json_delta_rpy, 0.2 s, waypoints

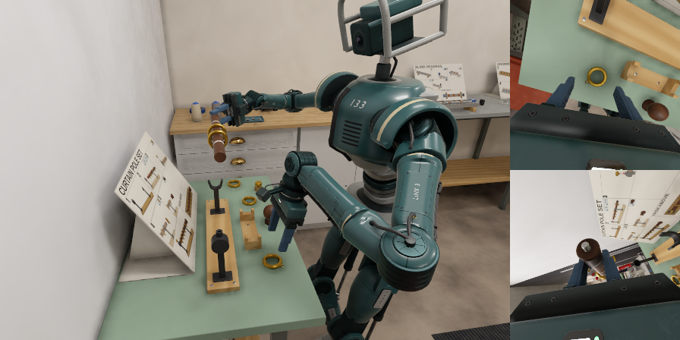R 493 -171 317, 73 68 -8, -13 2 -99, 27. L 363 191 97, 24 -1 -97, 12 -99 4, 72. Base. Camera 518 833 605, -14 -89 -43, -99 16 -1

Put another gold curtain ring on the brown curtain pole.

{"right": {"position": {"x": -0.3, "y": 0.5, "z": 0.1}, "rotation": {"roll": -0.2, "pitch": -0.4, "yaw": 0.2}, "grip": 0.00}, "left": {"position": {"x": -1.6, "y": -7.0, "z": -10.2}, "rotation": {"roll": 2.1, "pitch": -4.6, "yaw": -8.6}}, "base": {"forward": -0.7, "left": 0.1, "turn_left": 0.0}}
